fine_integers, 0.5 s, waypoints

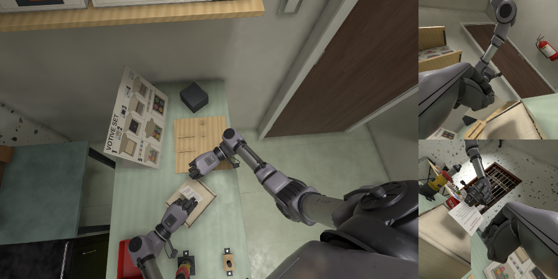R 374 -78 139, 19 64 -74, -14 77 63, 0, tips 21 44 81, 20 47 124, 5 43 74, -11 40 67, -27 38 60. L 283 -15 149, 18 -74 -65, -11 64 -76, 0, tips 15 -41 124, 21 -53 125, 5 -53 124, -12 -43 56, -28 -40 51. Base. Camera 205 -34 990, 29 -22 -93, -60 -80 0
37382,-7792,13869,-984,27360,9993,0,2075,4389,8058,2037,4678,12444,500,4344,7443,-1125,3966,6659,-2705,3769,5985,28282,-1454,14944,-2717,27425,-12487,0,1488,-4146,12361,2091,-5262,12472,500,-5311,12449,-1175,-4258,5595,-2772,-4001,5067,0,0,0

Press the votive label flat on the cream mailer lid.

37385,-7793,13879,-977,27360,9993,0,2072,4401,8063,2050,4629,12471,500,4321,7472,-1111,3968,6650,-2680,3696,6012,28125,-1264,12824,-2715,27452,-12493,87,1593,-4869,12131,1996,-4622,12205,500,-4948,12334,-1164,-4262,5588,-2730,-3925,5119,0,-2,3
